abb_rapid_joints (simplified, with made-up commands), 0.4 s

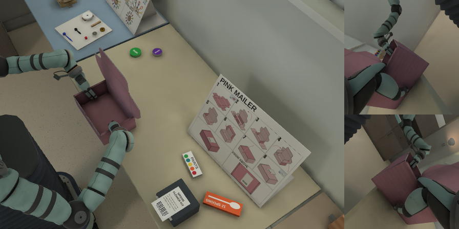R joints 32 36 -28 94 98 -71 -46, 487 -116 20, 26 19 -95, 1 98 20, 4, tips 9 26 103, 16 42 104, 4 44 104. L joints 28 34 -24 98 94 -73 -42, 475 116 21, 26 -19 -95, -5 98 -21, 5, tips 11 -32 103, 18 -48 104, 3 -50 105. Torso joints 249. Base. Camera 289 -826 1207, 30 47 -83, 84 -54 0
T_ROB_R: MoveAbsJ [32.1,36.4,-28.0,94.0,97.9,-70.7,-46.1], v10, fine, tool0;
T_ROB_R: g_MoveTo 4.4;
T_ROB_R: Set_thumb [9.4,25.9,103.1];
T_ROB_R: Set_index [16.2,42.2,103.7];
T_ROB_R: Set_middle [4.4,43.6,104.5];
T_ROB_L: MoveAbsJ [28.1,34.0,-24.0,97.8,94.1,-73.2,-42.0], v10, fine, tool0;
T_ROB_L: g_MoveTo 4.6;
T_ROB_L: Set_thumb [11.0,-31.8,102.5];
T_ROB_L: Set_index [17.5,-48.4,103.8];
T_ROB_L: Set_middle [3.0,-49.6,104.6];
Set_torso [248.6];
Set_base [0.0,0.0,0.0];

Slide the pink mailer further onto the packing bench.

T_ROB_R: MoveAbsJ [31.0,36.8,-27.6,95.6,96.6,-69.7,-45.2], v20, fine, tool0;
T_ROB_R: g_MoveTo 0.0;
T_ROB_R: Set_thumb [13.1,40.1,99.4];
T_ROB_R: Set_index [16.8,35.9,100.6];
T_ROB_R: Set_middle [4.3,38.4,102.0];
T_ROB_L: MoveAbsJ [28.6,34.5,-24.0,97.7,95.8,-73.9,-43.3], v10, fine, tool0;
T_ROB_L: g_MoveTo 0.0;
T_ROB_L: Set_thumb [14.3,-44.1,98.0];
T_ROB_L: Set_index [17.2,-41.5,101.1];
T_ROB_L: Set_middle [3.2,-44.8,102.2];
Set_torso [247.6];
